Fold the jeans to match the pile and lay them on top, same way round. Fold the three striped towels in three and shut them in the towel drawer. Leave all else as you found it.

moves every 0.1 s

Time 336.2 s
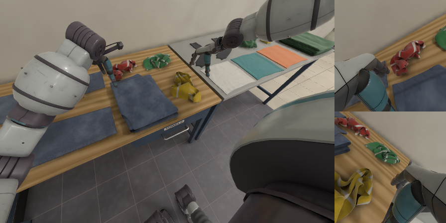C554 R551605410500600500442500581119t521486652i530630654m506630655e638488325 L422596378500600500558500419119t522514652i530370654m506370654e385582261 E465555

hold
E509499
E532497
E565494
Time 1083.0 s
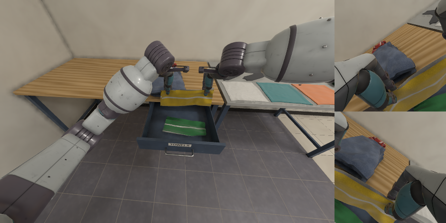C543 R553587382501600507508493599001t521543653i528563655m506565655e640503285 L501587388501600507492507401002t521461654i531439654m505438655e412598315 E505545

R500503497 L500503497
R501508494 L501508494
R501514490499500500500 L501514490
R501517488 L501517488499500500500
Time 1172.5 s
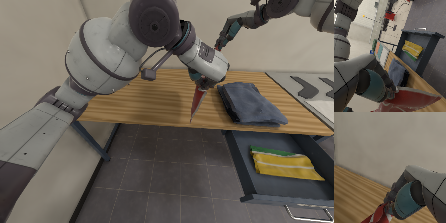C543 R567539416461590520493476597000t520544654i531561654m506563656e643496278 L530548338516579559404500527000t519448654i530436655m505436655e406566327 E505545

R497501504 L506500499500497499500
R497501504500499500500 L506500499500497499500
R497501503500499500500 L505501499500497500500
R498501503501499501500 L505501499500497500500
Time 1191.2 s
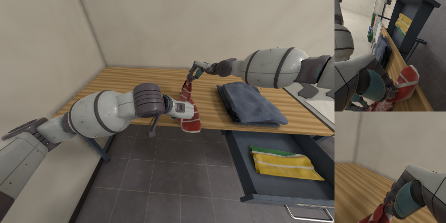C543 R539592429454585525475460588000t520544654i531561654m506563655e630525301 L515595347499576565400500498000t519448654i529435655m505436655e382585307 E505545

R498503500500499500500 L497503501
R498502500 L496503501
R500504500 L496503501
R498502500501500500500 L496502500
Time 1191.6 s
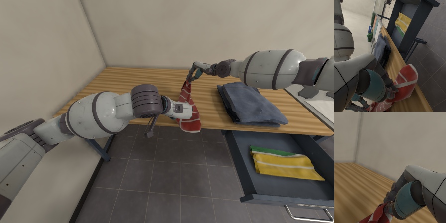C543 R538593429453585524474461588000t520544654i531561654m506563655e629527301 L513596347499576565400500498000t519448654i529435655m505436655e380585305 E505545

R498503499 L496503500
L497502500
hold
R500500500 L500500500
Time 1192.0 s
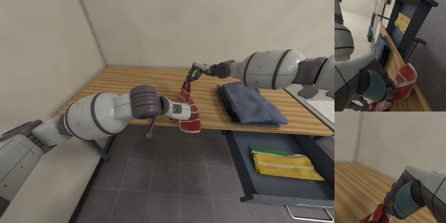C543 R537594429454585525474460588000t520544654i531561654m506563655e629526301 L512597348499576565400500498000t519448654i529435655m505436655e379586304 E505545

hold
hold
R499501500 L498501500
R498502500 L497502500501500500500
R498503500 L496503501
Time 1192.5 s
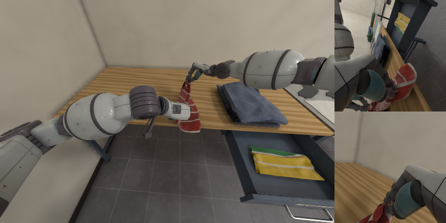C543 R537594429454585525474460588000t520544654i531561654m506563655e629525302 L511597348499576565400500498000t519448654i529435655m505436655e378586304 E505545

R498503500 L496503501
R498503500500499500500 L496502501
R498502500 L496502500
R500503500 L497503500
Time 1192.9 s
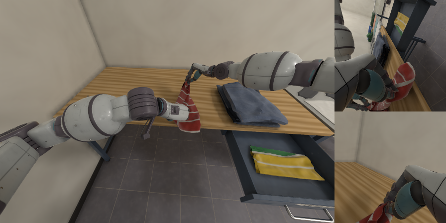C543 R536596429453585524473460588000t520544654i531561654m506563655e629528302 L510598348499576565400500498000t519448654i529435655m505436655e376586302 E505545

R499502500501500500500 L496503500
R498503500 L496503500
R497503500 L496502500
R498503500 L496502501
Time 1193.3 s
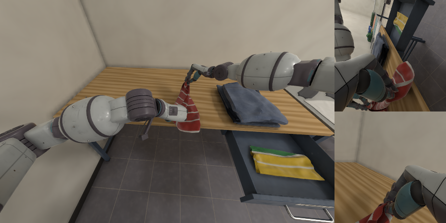C543 R535597429453585525473459587000t520544654i531561654m506563655e628527303 L508599348499576565400500498000t519448654i529435655m505436655e375586301 E505545

R499503500 L496503501
R499502500 L496503501
R498502500500499500500 L496503500
R498502500 L496502500
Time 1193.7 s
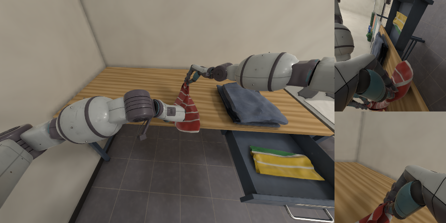C543 R535598429453585525473459587000t520544654i531561654m506563655e628528303 L507600348499576565400500498000t519448654i529435655m505436655e373586299 E505545

R499504500 L497502500501500500500
R498501500 L497502501
R498503500 L496503501
L495503501
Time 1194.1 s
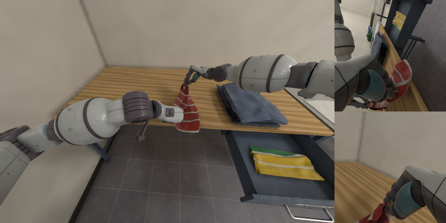C543 R534599429453585525472459587000t520544654i531561654m506563655e627529303 L505601348499575566400500498000t519448654i529435655m505436655e371586298 E505545

R499503500 L496503501
R499503500501500500500 L496502500
R498503500 L496502500
R498502500 L496503500
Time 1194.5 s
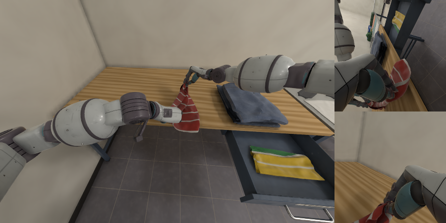C543 R533600429453585525472459587000t520544654i531561654m506563655e626528304 L503602349499575566400500498000t519448654i529435655m505436655e369585296 E505545

L496503501
R499502500500499500500 L496503501
R499503500 L496502501
R500504499 L496503500
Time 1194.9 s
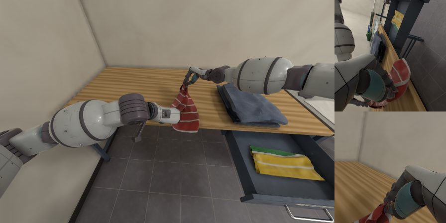C543 R533601429453585525472459587000t520544654i531561654m506563655e627531304 L501604349499575566400500498000t519448654i529435655m505436655e368585294 E505545

R498501500 L496502500
R497502500 L496502500
R498503500 L496502501
R499503500 L496503501501500500500
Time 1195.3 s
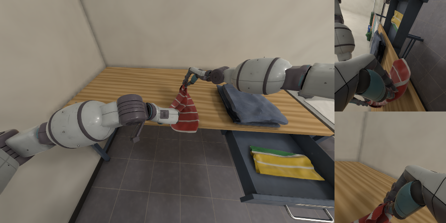C543 R532602429453585525472459587000t520544654i531561654m506563655e626531304 L500604349499575566400500498000t519448654i529435655m505436655e366585293 E505545

R499503500 L496503500
R498503499 L496503500
R498502499501499501500 L496502501
R498502500 L496502501
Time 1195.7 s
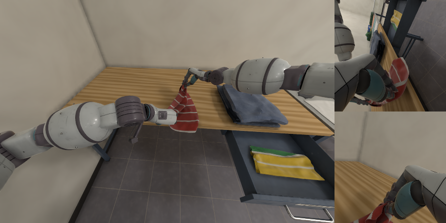C543 R531603429452584525471458586000t520544654i531561654m506563655e626532304 L498606349499575567400500498000t519448654i529435655m505436655e365585291 E505545

R501504500 L497503500
R499501500 L497502500
R498503499 L495502500
R498502500 L495502501
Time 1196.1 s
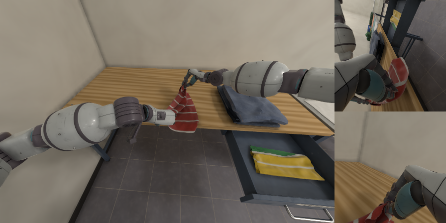C543 R531604429452584525471458586000t520544654i531561654m506563655e626534304 L497607349499575567400500499000t519448654i529435655m505436655e363584290 E505545

R499502500 L496503501
R499503500 L496503501
R499503500 L496502500
R498502500 L496502500
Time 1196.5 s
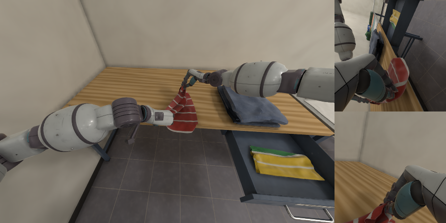C543 R531605429452584525471458586000t520544654i531561654m506563655e626534305 L495608350499575567400500498000t519448654i529435655m505436655e361584288 E505545

R498502500 L496502500
L497502501
R500502500500499500500 L498502501
R500501500 L499501500
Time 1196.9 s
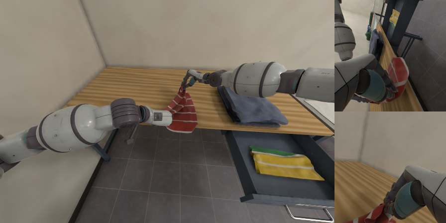C543 R530606429452584525471458586000t520544654i531561654m506563655e626536305 L494608350499575567400500499000t519448654i529435655m505436655e360584287 E505545

hold
L500499500501500500500
L499500500
hold
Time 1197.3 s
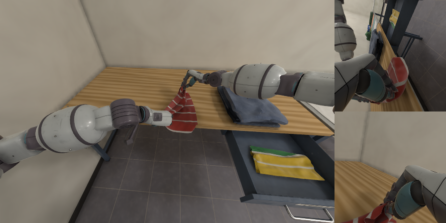C543 R530606429452584525471458586000t520544654i531561654m506563655e626538304 L493608350499574567400500499000t519448654i529435655m505436655e360584287 E505545

hold
hold
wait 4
Re500498500
Re501504499
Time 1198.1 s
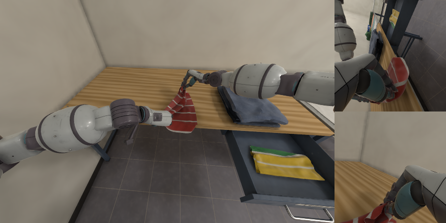C543 R530606429452584525471458586000t520544654i531561654m506563655e626537304 L493608350499574567400500499000t519448654i529435655m505436655e360583286 E505545

Ri497481491m501489494e502509498
R501500500500502499500t503521492i498495497m500500497e502503498
R500501500500503498500t502490500i499521503m500521501e499494501
R498499499500503497500t502468501i499541501m501541500e501504499
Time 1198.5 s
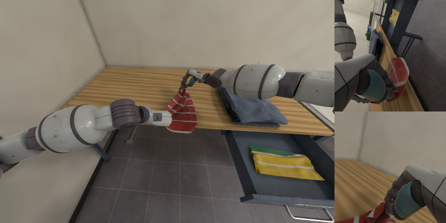C543 R530606429454585526472458586009t521543653i530571656m505575655e626538304 L493609350499574567400500499000t519448654i529435655m505436655e360584286 E505545

R499498500500505496500t502463501i499542500m501537500
R503499502500506495500t500470499i499527498m501521499
R504497503500506495500t500487499i500512498m500510499e502514497
R501496502500505496500t500496499e500506499
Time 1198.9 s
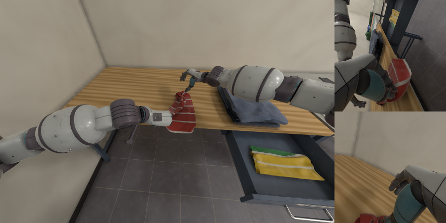C543 R531605429462588529477460589079t521507654i529607655m506606655e628546302 L493608350499574567400500499000t519448654i529435655m505436655e359583286 E505545

R500498501500504497500e499500501
hold
R499500500500501499500
R500500500
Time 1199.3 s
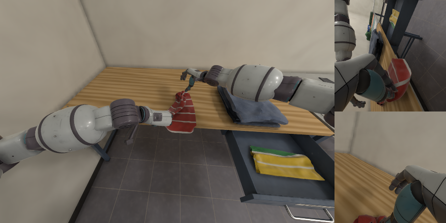C543 R531605430465589530478461589080t522508653i530609655m506609655e627546302 L493608350499574567400500499000t519448654i529435655m505436655e360584287 E505545

hold
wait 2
R500499500e500497500
R500498500500501500500e499494502
R500496500500502499500e499491502
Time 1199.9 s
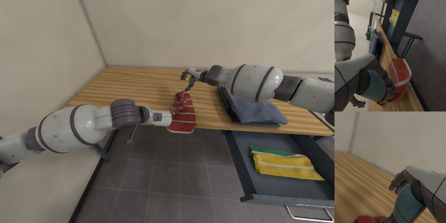C543 R531604430465589531479461590080t522508653i530609655m506609655e627545303 L493608350499574567400500499000t519448654i529435655m505436655e360584286 E505545

R500495500500502498500e498491503
R500493500500502498500e498489503
R501495500499502498500e499490502 Le499497501
R501494500500502498500e499489501
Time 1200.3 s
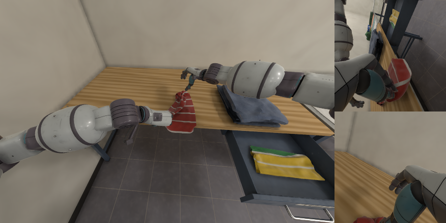C543 R532602430468590531481462590080t522508653i530609655m506609655e627541303 L493608350499574567400500499000t519448654i529435655m505436655e360583287 E505545

R500495500500502498500e498488502
R500495500500502498500e498489502
R501495500499502498500e498489502
R501495500499503498500e497488503
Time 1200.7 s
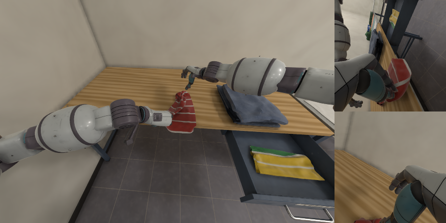C543 R532600430472590532482462591080t522508653i530609655m506609655e626536304 L493609350499574567400500499000t519448654i529435655m505436655e360583287 E505545

R501495500500503498500e497489503
R501495501500502498500
R502494501500502498500
R501496500499502498500
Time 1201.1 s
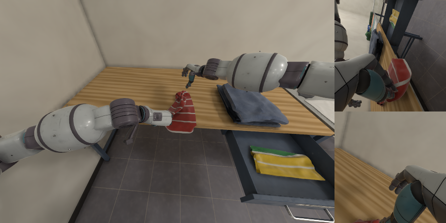C543 R533597430475591533485463592080t522508653i530609655m506609655e626532305 L493608350499574567400500499000t519448654i529435655m505436655e360583287 E505545

R501497500499502498500
R501496500500502498500
R501496500500502498500
R501496500500502498500
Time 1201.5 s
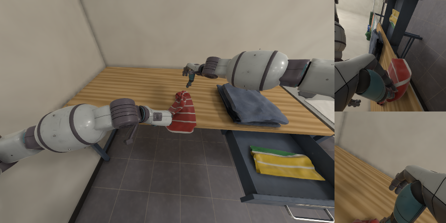C543 R533596430479592533486464592080t522508653i530609655m506609655e625530305 L493608350499574567400500499000t519448654i529435655m505436655e360583287 E505545

R501496500499502498500
R501496500499502498500
R501496501500502498500
R501498500500503498500
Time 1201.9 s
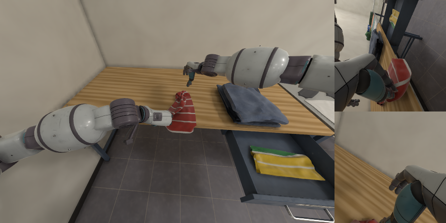C543 R534594430482593533488465593080t522508653i530609655m506609655e624529305 L493608350499574567400500499000t519448654i529435655m505436655e360583287 E505545

R501498500
R502497501500502498500
R502497501500502498500
R502497500500502498500
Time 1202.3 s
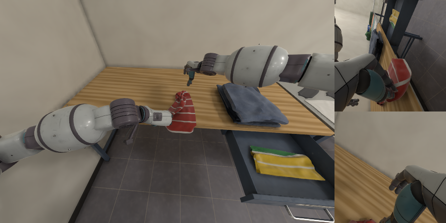C543 R535593430485593533490465593080t522508653i530609655m506609655e624528306 L493608350499574567400500499000t519448654i529435655m505436655e359583287 E505545

R502498499500502499500
R503498498500502499500
R503498497500502499500
R503498496500502499500
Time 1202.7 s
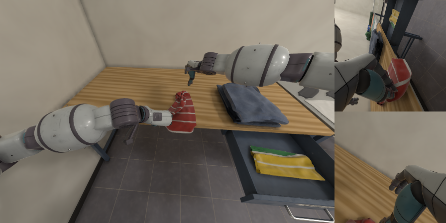C543 R536592430488593534492465593080t522508653i530609655m506609655e624527305 L493608350499574567400500499000t519448654i529435655m505436655e360583287 E505545

R503498495500502498500
R504498495501502498500
R504498494501502499500
R505499493500502499500
